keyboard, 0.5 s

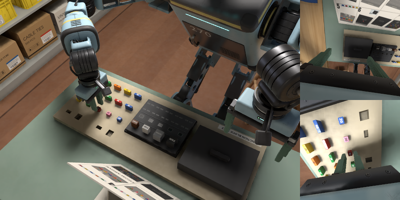R -214 768 631, 0 100 0, -52 0 -85, 23. L 210 533 327, 0 100 0, -79 0 62, 110. Camera 819, -2 76 64, 100 3 0

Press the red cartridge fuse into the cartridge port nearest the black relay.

R> f13 x5
